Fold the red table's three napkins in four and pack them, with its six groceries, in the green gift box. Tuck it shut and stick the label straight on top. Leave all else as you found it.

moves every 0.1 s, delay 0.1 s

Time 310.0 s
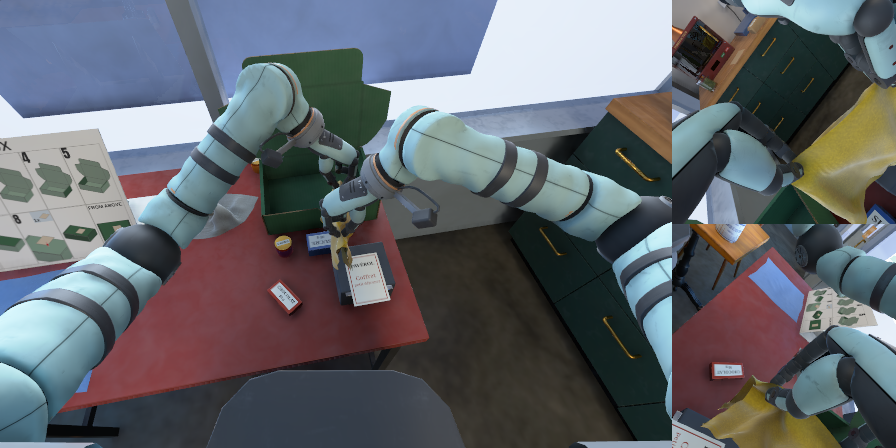C555 R502604318498600500400498500000t512533603i514545604m505538553e593577299 L501604345502600500400502499000t513467603i514455604m505462553e433592299 E500552

hold
hold
hold
hold
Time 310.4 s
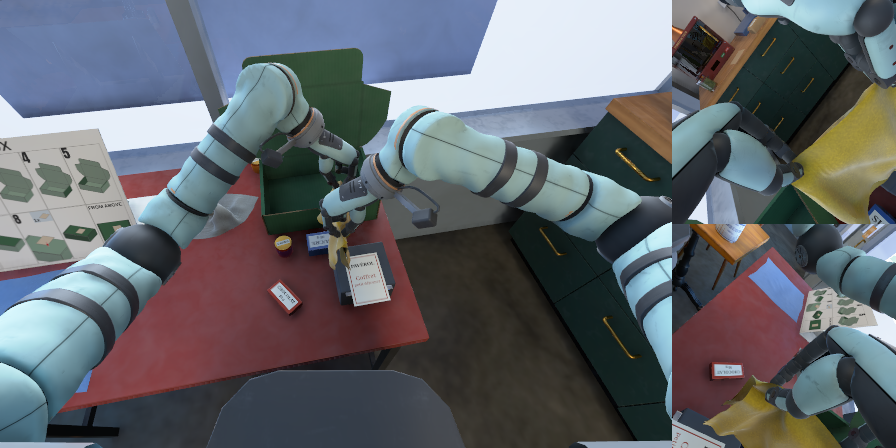C555 R502604318498600500400498500000t512533603i514545604m505538553e593577299 L501604345502600500400502499000t513467603i514455604m505462553e433592299 E500552

hold
hold
hold
hold
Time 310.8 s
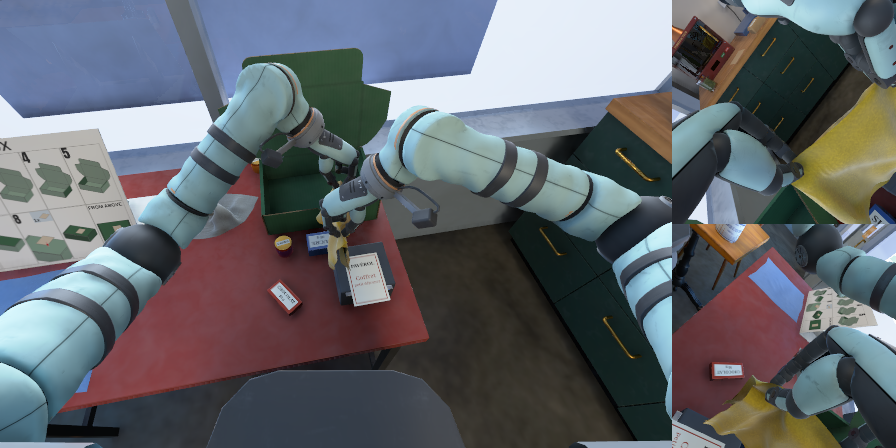C555 R502604318498600500400498500000t512533603i514545604m505538553e593577299 L501604345502600500400502499000t513467603i514455604m505462553e433592299 E500552

hold
hold
hold
hold
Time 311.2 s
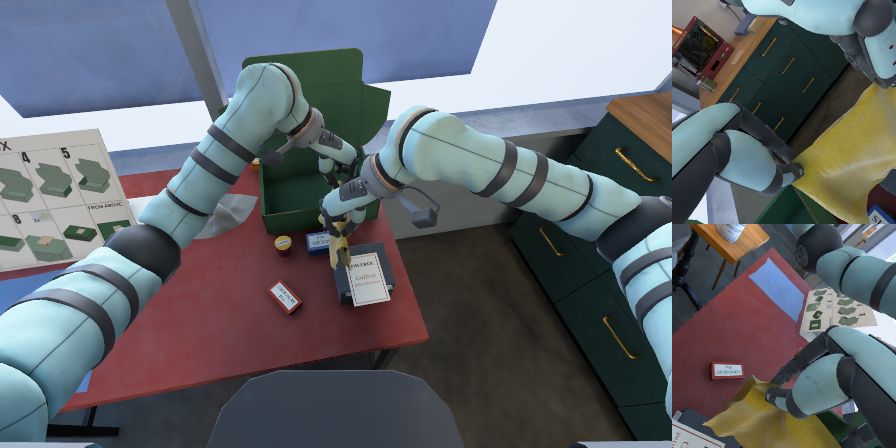C555 R502604318498600500400498500000t512533603i514545604m505538553e593577299 L501604345502600500400502499000t513467603i514455604m505462553e433592299 E500552

hold
hold
L500498499
R500498499
Re500502503 Le500502503
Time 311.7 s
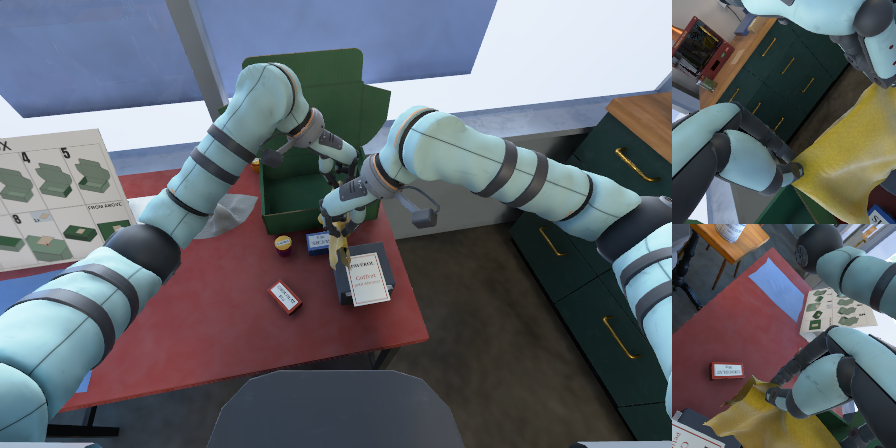C555 R502604318498600500400498500000t512533603i514545604m505538553e593577299 L501604345502600500400502499000t513467603i514455604m505462553e433592300 E500552

Re500503504 Le499504505
R499498499e500504505 L499498499e499505506
Re500503506 Le499505507
Re500505506 Le499506508
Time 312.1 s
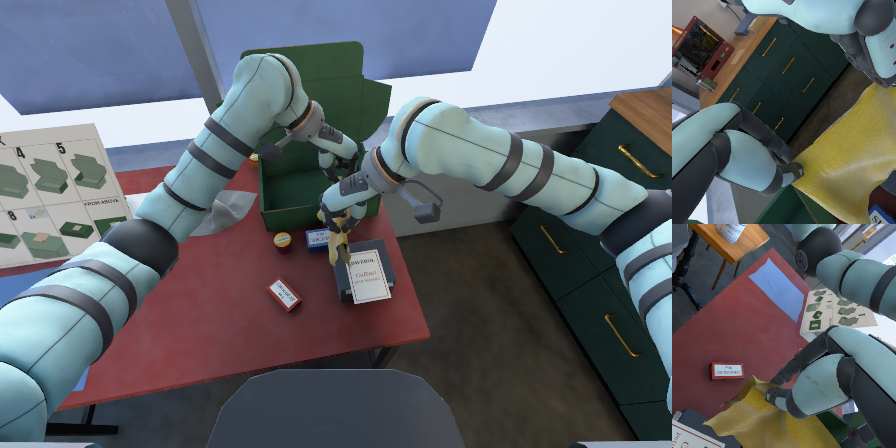C555 R502601318497600500400497500000t512533603i514545604m505538553e593575299 L501601345502600500400502499000t513467603i514455604m505462553e433590300 E500552

Re500506507 L500497498e498507509
Re500505508 Le498507510
R500497498e500506509 Le498508511
R500497499e500506509 Le498508512
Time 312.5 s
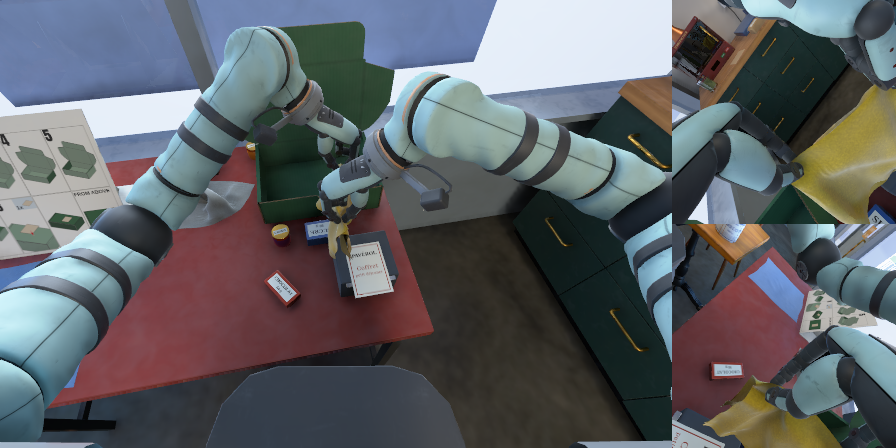C556 R502595315498600500400498500000t512533603i514545604m505538553e594571300 L501595342502600500400502499000t513467603i514455604m505462553e432587302 E500552

Re500507510 Le498508512
Re499507510 Le498508512
Re499506510 Le498508512
Re499506510 Le498507512
